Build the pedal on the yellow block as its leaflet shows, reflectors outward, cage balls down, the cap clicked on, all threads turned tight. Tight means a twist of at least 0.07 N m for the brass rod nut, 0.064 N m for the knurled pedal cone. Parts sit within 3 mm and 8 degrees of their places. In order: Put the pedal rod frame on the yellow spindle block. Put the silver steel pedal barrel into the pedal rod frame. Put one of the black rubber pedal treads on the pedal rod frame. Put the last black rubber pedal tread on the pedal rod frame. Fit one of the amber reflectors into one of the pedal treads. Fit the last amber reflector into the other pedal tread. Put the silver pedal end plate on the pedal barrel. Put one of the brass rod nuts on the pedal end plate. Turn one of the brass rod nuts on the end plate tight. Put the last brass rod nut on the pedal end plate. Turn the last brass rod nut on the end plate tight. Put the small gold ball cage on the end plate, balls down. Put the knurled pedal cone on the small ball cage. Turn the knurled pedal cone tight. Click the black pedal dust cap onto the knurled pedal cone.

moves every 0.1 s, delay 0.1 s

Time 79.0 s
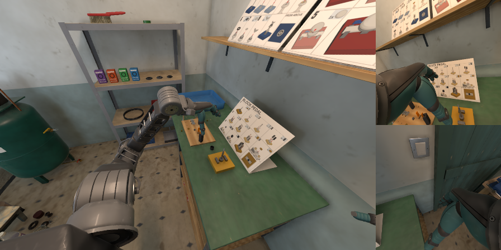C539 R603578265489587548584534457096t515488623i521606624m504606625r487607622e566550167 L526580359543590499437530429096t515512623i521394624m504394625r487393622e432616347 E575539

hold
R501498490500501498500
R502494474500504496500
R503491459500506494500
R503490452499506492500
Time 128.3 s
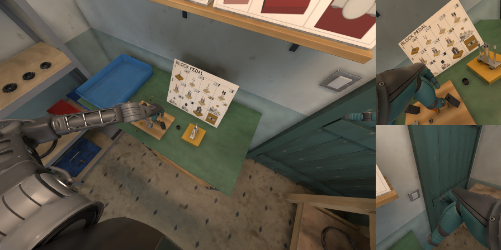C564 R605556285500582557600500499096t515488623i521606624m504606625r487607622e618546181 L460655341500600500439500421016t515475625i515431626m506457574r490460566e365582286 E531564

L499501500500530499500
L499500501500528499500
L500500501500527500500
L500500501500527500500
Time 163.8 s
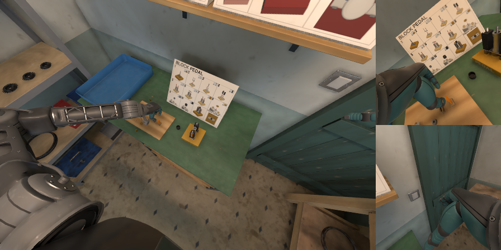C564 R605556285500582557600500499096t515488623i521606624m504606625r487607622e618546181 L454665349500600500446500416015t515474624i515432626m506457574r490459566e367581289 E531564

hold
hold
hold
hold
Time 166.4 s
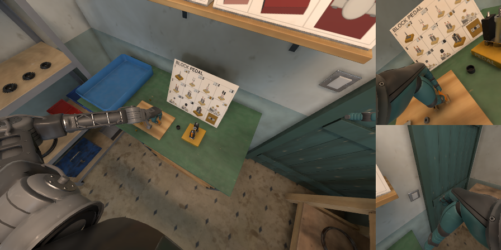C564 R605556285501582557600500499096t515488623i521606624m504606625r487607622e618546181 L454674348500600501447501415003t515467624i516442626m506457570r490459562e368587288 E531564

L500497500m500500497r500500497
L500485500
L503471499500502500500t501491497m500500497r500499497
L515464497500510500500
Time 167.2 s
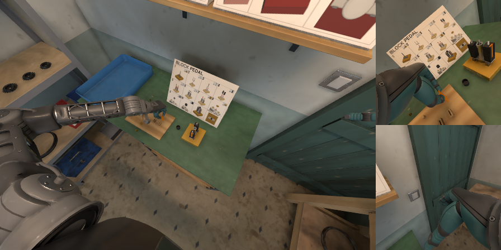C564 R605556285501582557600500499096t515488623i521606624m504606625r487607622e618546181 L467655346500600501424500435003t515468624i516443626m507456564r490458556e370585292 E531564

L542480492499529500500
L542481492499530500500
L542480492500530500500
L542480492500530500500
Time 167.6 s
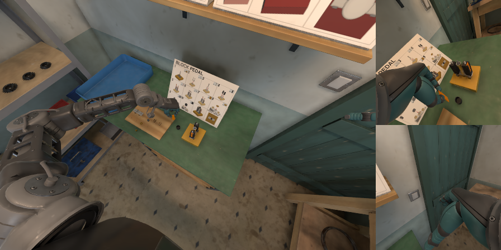C564 R605556285501582557600500499096t515488623i521606624m504606625r487607622e618546181 L483648343500600499405500468004t515468624i516443626m507455563r490457556e379595297 E531564

L542480492499529500500
L542481492499529500500
L541482492499529500500
L538489492500527500500
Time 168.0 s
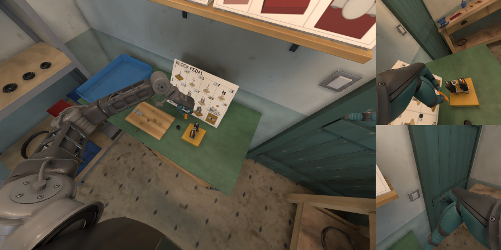C564 R605556285501582557600500499096t515488623i521606624m504606625r487607622e618546181 L503638338499600498402500518004t515468624i516443626m507455563r490457556e404604309 E531564

L533499494500523500500
L520512496500514500500
L508519498500505500500
L500515500500501500500
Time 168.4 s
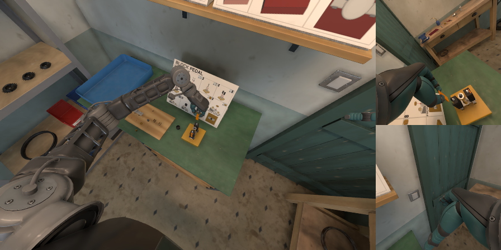C564 R605555285501582557600500499096t515488623i521606624m504606625r487607622e618546181 L515638336499600498410500545004t515468624i516443626m507455563r490457556e417606312 E531564

L500505500
hold
hold
hold
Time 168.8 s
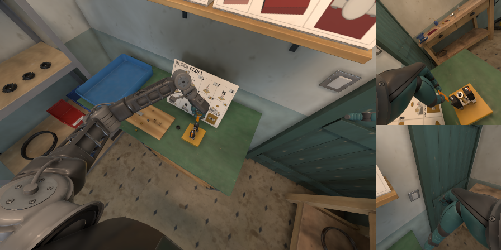C564 R605556285501582557600500499096t515488623i521606624m504606625r487607622e618546181 L515642336499600498411500546004t515468624i516443626m507455563r490457556e417607311 E531564

hold
L500503501498502500500
L500507500497504499500
L500509500498503499500
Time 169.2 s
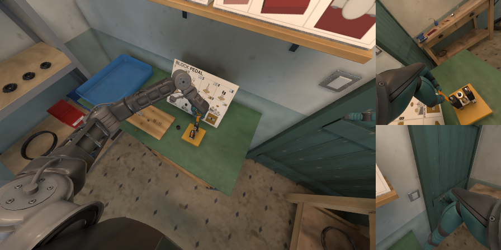C564 R605556285500582557600500499096t515488623i521606624m504606625r487607622e618546181 L515642336499600497411500546004t515468624i516443626m507455563r490457556e418607311 E531564

L499509500499501500500
L499506500
L500502500
hold
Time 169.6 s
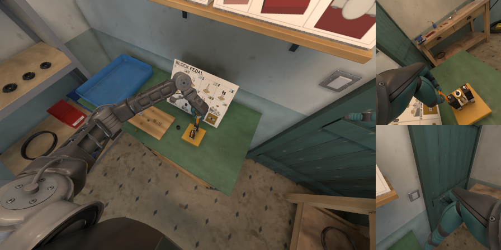C564 R605556285501582557600500499096t515488623i521606624m504606625r487607622e618546181 L515646336499600495413502549004t515468624i516443626m507455563r490457556e418608310 E531564

hold
L500501500
L500503500
L500504500
L500504500
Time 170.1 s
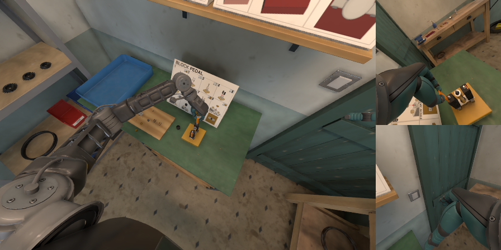C564 R605556285501582557600500499096t515488623i521606624m504606625r487607622e618546181 L515647336499600495413502549004t515468624i516443626m507455563r490457556e418609310 E531564

L500504500
L500504500
L500503500
hold
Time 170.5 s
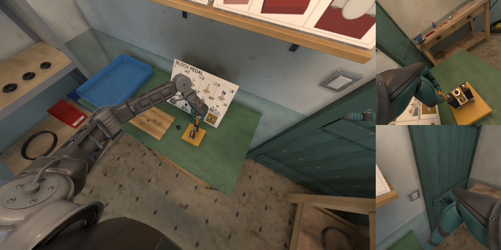C564 R605556285501582557600500499096t515488623i521606624m504606625r487607622e618546181 L515648336500600495413502549004t515468624i516443626m507455563r490457556e419609310 E531564

hold
hold
L500511500
L500520500
L500521500
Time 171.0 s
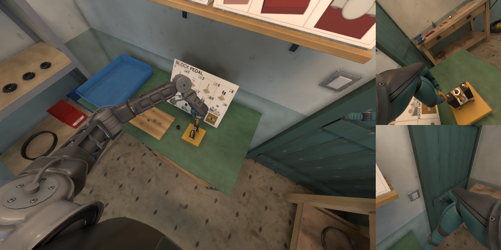C564 R605556285501582557600500499096t515488623i521606624m504606625r487607622e618546181 L515650336500600495413502549004t515468624i516443626m507455563r490457556e419610309 E531564

L500516500
L500509500
hold
hold
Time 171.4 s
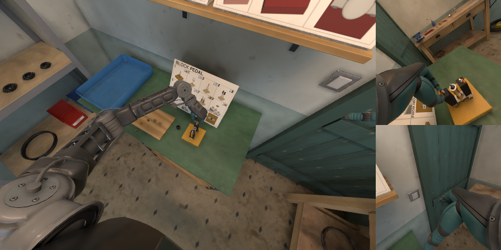C564 R605556285501582557600500499096t515488623i521606624m504606625r487607622e618546181 L515657336499600495413502549004t515468624i516442626m507455563r490457556e419612308 E531564

L500500500
Lt500494498i501507498
Lt500498499i500502499
Lt500501500i500499500
Lt500503500i499497500
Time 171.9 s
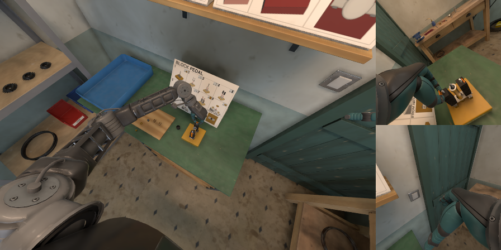C564 R605556285501582557600500499096t515488623i521606624m504606625r487607622e618546181 L515657336499600495413502549005t515469624i516442626m507455563r490457556e419612308 E531564

Lt500505500i499495500
Lt500508500i499490500m500501505r500502504
Lt500503500i499492500m500501504r500503506
Li500496500m500501508r500502508
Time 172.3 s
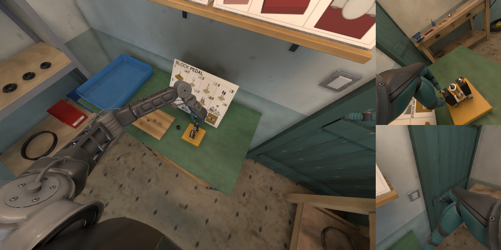C564 R605556285501582557600500499096t515488623i521606624m504606625r487607622e618546181 L515657336499600495413502549016t515475624i515433626m507456566r490459559e419612308 E531564

hold
Lm500499504r500500504
Lm500500502
Lm499500502
Lr500500501
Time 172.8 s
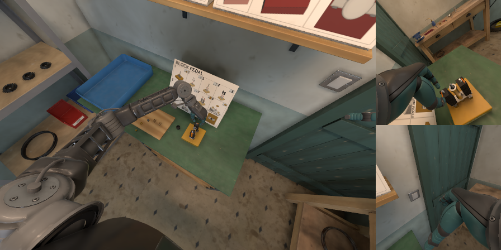C564 R605556285501582557600500499096t515488623i521606624m504606625r487607622e618546181 L515657336499600495413502549015t515474624i515432626m506457573r490460565e419612308 E531564

R500499500 Lm500500502
R500495500e500495500 L500495500e499493502
R500487500e500487500 L500487500e499484502
R500480500e500480500 L500479501e500479501
R500475500e500478501 L500475501e500478501
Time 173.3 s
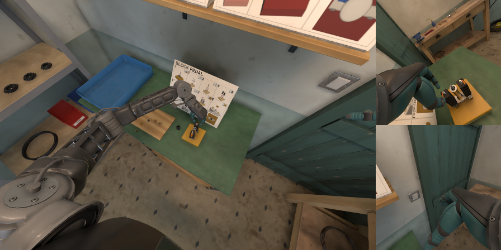C564 R605555285500582557600500499096t515488623i521606624m504606625r487607622e618546181 L515657336499600495413502549015t515474624i515432626m507457574r490460566e419611309 E531564

R500476500e500479501 L500476500e500479501
R500478500e500480501 L500478500e500480500
R500480500e500480500 L500480500e501480500
R500484500e500481499 L500484500e501481499
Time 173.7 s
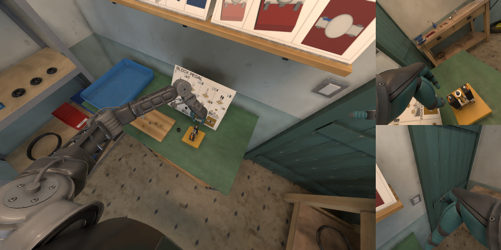C564 R605554285500582557600500499096t515488623i521606624m504606625r487607622e618545182 L515655336499600495413502549015t515474624i515432626m507457574r490460566e419611309 E531564

R500492500e501487498 L500492500e501487499
hold
hold
hold
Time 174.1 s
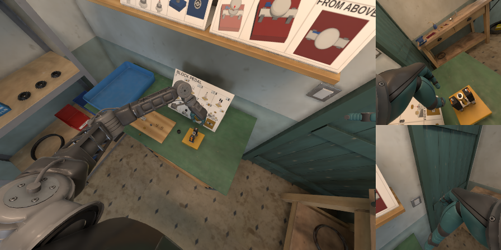C564 R605556285501582557600500499096t515488623i521606624m504606625r487607622e618546181 L515658336499600495413502549015t515474624i515432626m507457574r490460566e419612308 E531564

hold
L484503505500493500500t500504501i500497500
L467508511500486500500t500505501i500495500
L452514515500480501500t500504500
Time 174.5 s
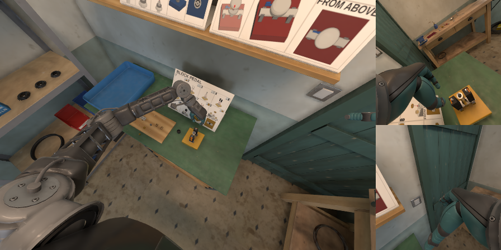C564 R605555285501582557600500499096t515488623i521606624m504606625r487607622e618546181 L510658338500600495409502542017t515476625i515430626m507457574r490460566e411611307 E531564

L447515518501477500500
L443515519501476500500
L442515519500475501500
L444515519500475501500
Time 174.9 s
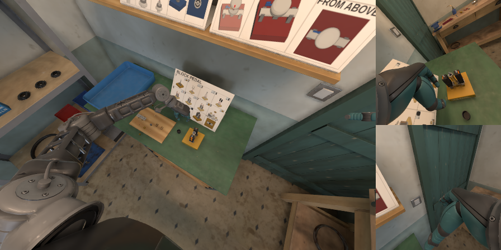C564 R605556285500582557600500499096t515488623i521606624m504606625r487607622e618546181 L487665345501600496400501509022t515479624i515427626m507457574r490460566e389606299 E531564

L444515519501476500500e461474484
L443515519501476500500
L443515520501475501500
L444515519501475501500
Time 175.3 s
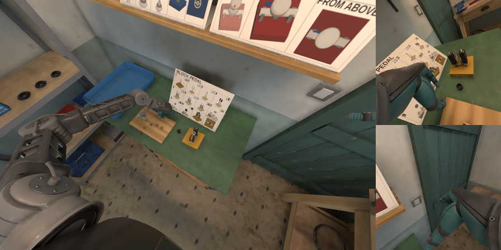C564 R605556285500582557600500499096t515488623i521606624m504606625r487607622e618546181 L462671354501600497404500472022t515479624i515427626m507457574r490460566e374595292 E531564

L444516519501476501500
L443515520501476501500
L443515519501475501500
L444515519501475501500
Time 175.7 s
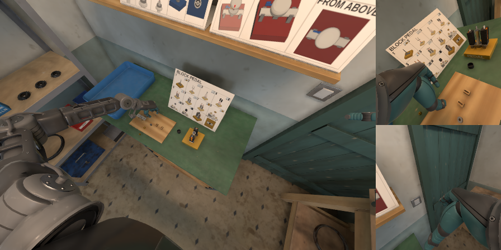C564 R605556285500582557600500499096t515488623i521606624m504606625r487607622e618546181 L440677362501600498418500443022t515479624i515427626m507457574r490460566e369587289 E531564

L446516518501477500500
L456519515501481500500
L468523511501486501500
L482526506501492501500
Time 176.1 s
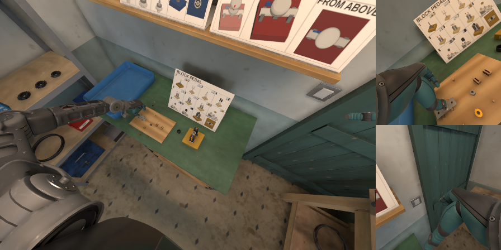C564 R605556285500582557600500499096t515488623i521606624m504606625r487607622e618546181 L416685370501600500444501417022t515479624i515427626m507457574r490460566e367585288 E531564

L493525503
L498516501500499501500
hold
L499500501
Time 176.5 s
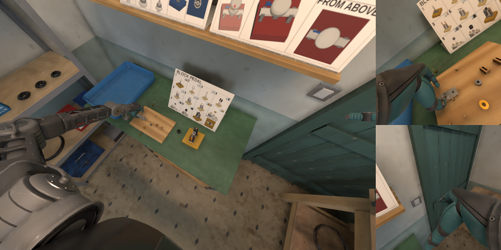C564 R605555285501582557600500499096t515488623i521606624m504606625r487607622e618546182 L413694371500600500449500414022t515479624i515427626m507457574r490460566e368591287 E531564

hold
hold
hold
L500507500500500499500
L500515500
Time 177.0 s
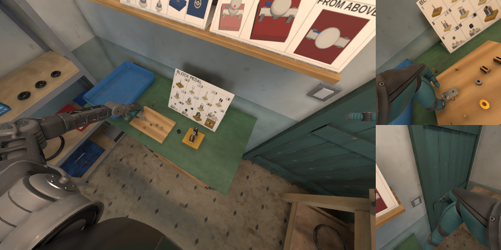C564 R605555285501582557600500499096t515488623i521606624m504606625r487607622e618546181 L413694371500600500449500414022t515479624i515427626m507457574r490460566e369591287 E531564

L501518499
L500516500
L499509500
L500503500
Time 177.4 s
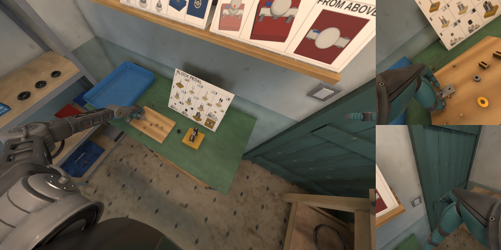C564 R605555285501582557600500499096t515488623i521606624m504606625r487607622e618546181 L413701371501600500449501414022t515479624i515427626m507457574r490460566e371597286 E531564

hold
hold
Lt500494500i500506500
hold
Li500506500
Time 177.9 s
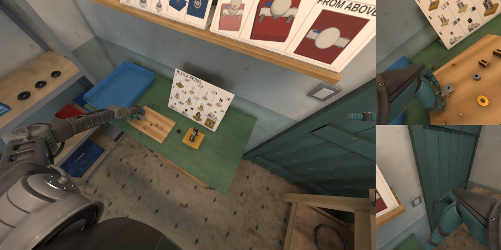C564 R605555285501582557600500499096t515488623i521606624m504606625r487607622e618546181 L413702371501600500449501414018t515476624i515430626m507457574r490460566e371598286 E531564

Lt500496500i500506500
Lt500496500i500506500
Lt500496500i500506500
Lt500498500i500504499
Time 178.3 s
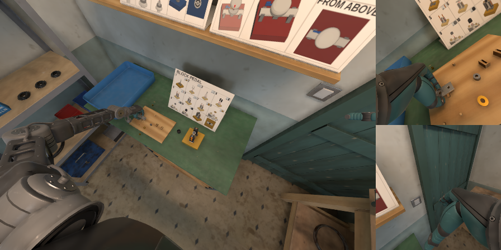C564 R605555285501582557600500499096t515488623i521606624m504606625r487607622e618546181 L413701371501600500449501414011t515472624i515435626m507457574r490460566e371598286 E531564

Lt500494498i501508497m500500498r500500498
Lt501489497i502512496m500500497r500500497
Lt501488496m500500497r500500497
Lt501487497i502511497m500500497r500500497
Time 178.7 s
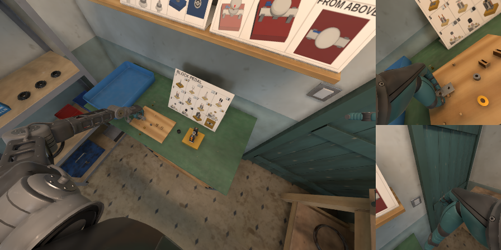C564 R605555285501582557600500499096t515488623i521606624m504606625r487607622e618546181 L413702371501600500449501414010t515472624i515438625m507457572r490460563e371598286 E531564

Lm500500497r500500497
Lm500500497r500500497
Lm500500497r500500497
hold
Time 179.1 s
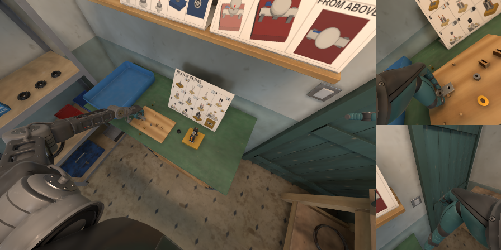C564 R605555285501582557600500499096t515488623i521606624m504606625r487607622e618546181 L413701371501600500449501414009t515471624i516437626m507456568r490460560e371598286 E531564

L500497500m500500497r500499497
L502484499500501500500
L507471497500503500500m500500497
L523468490500510500500r500499499
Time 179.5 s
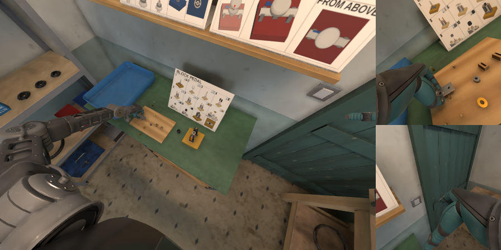C564 R605555285500582557600500499096t515488623i521606624m504606625r487607622e618546181 L414695371501600501447501415009t515471624i516437626m507456565r490459557e369592287 E531564

L539473482500518499500
L549478478500521499500m500499499r500498499
L551481478500522500500
L552483478500523500500
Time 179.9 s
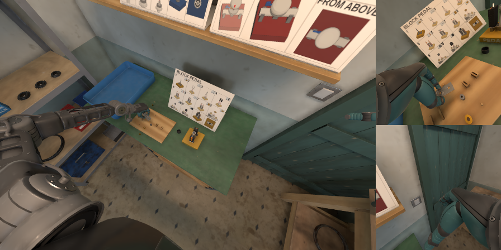C564 R605556285501582557600500499096t515488623i521606624m504606625r487607622e618546181 L433685362501600501425501434010t515471624i516437626m507456563r490457556e368587288 E531564

L552484477499523500500
L552483477499523500500
L552483478500523499500
L551483478500523499500e516518509
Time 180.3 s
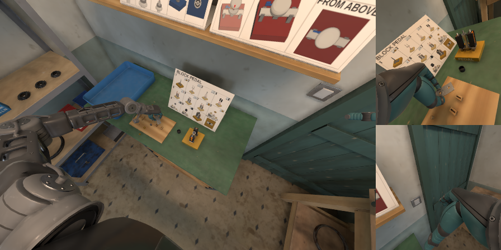C564 R605555285501582557600500499096t515488623i521606624m504606625r487607622e618546181 L453678353501600500408501460010t515471624i516437626m507455563r490457556e370591289 E531564

L551484477500523500500
L552483478500523500500
L552484477500522500500
L551483478500522500500
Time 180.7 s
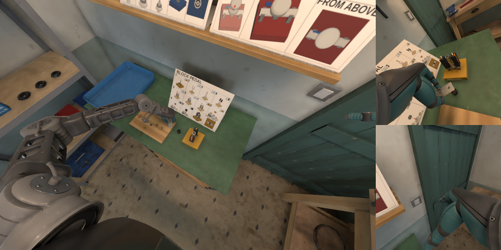C564 R605556285501582557600500499096t515488623i521606624m504606625r487607622e618546182 L476671343501600500400501494010t515471624i516437626m507455563r490457556e379601293 E531564

L550483478500523500500
L551483478499523500500
L550485478499522500500
L544493481500519500500
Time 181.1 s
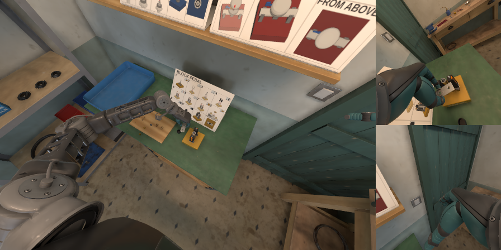C564 R605556285501582557600500499096t515488623i521606624m504606625r487607622e618546182 L501664332501600499405501532010t515471624i516437626m507455563r490457556e400611301 E531564

L534503485500515500500
L520514491500509500500t502488497
L508520497
L501515499
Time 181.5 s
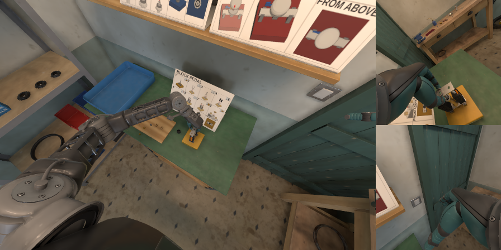C564 R605556285501582557600500499096t515488623i521606624m504606625r487607622e618546181 L511667328500600500411501546010t515471624i516437626m507455563r490457556e410615303 E531564

L500505500500500499500
L500500501
hold
hold
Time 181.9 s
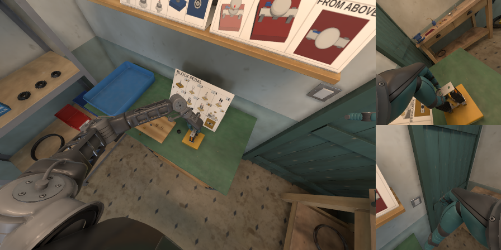C564 R605556285501582557600500499096t515488623i521606624m504606625r487607622e618546181 L511670328501600499411501546010t515471624i516437626m507455563r490457556e411616302 E531564

L500501500
L500503500
L499505500501499499500
L499506501
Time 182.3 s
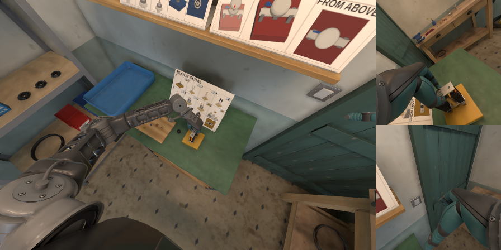C564 R605556285501582557600500499096t515488623i521606624m504606625r487607622e618546181 L511671328502600500411502545010t515471624i516437626m507455563r490457556e410617302 E531564

L500505501
L501505500
L500505499
L499506500
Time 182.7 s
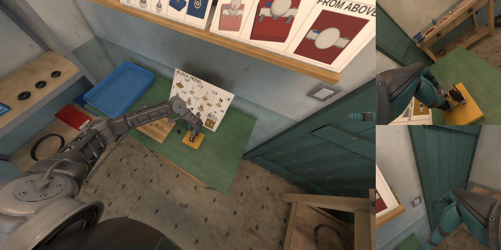C564 R605556285501582557600500499096t515488623i521606624m504606625r487607622e618546181 L511673328502600500411502545010t516471624i516437626m507455563r490457556e411617302 E531564

L500505500
L500505500
L500505500
L500505500
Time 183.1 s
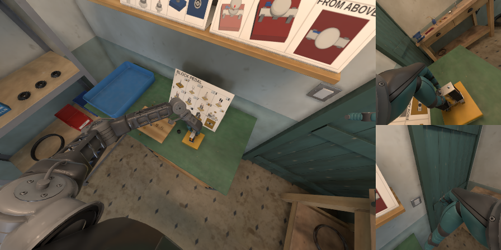C564 R605556285501582557600500499096t515488623i521606624m504606625r487607622e618546181 L510676328502600500411502545010t516471624i516437626m507455563r490457556e411618301 E531564

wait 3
Lt501494499i501506499
Lt499500500i500501500
Lt500502500i500498500
Lt500504500i500496500
